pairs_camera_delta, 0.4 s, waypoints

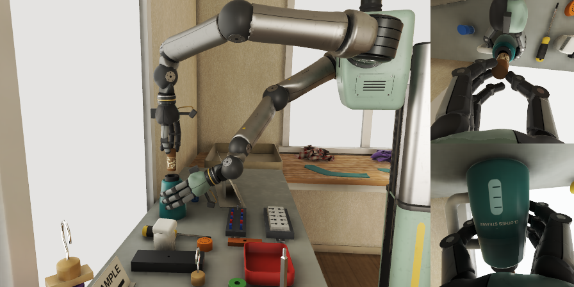R -152 179 1096, -88 43 19, -13 17 -98, 72, tips 0 -47 145, 23 46 146, 0 43 147, -23 36 146. L -154 15 1063, 1 97 25, -11 25 -96, 20, tips 0 14 143, 23 -17 146, 0 -24 147, -23 0 140. Base. Camera 436, 0 -99 -17

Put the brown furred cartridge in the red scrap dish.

R: position x=+0 y=+1 z=-1 rotation rx=+0.0 ry=-0.4 rz=+0.2 grip=-15 thumb thumb_x=+0 thumb_y=+42 thumb_z=-11 index index_x=+0 index_y=-30 index_z=-4 middle middle_x=+0 middle_y=-28 middle_z=-5 ring ring_x=+0 ring_y=-19 ring_z=-4 | L: position x=+1 y=-6 z=-2 rotation rx=-0.2 ry=+0.1 rz=+0.1 grip=-14 thumb thumb_x=+0 thumb_y=-26 thumb_z=-14 index index_x=+0 index_y=+20 index_z=-8 middle middle_x=+0 middle_y=+28 middle_z=-10 ring ring_x=+0 ring_y=-1 ring_z=+1 | base forward=+0 left=+0 turn_left=+0.0
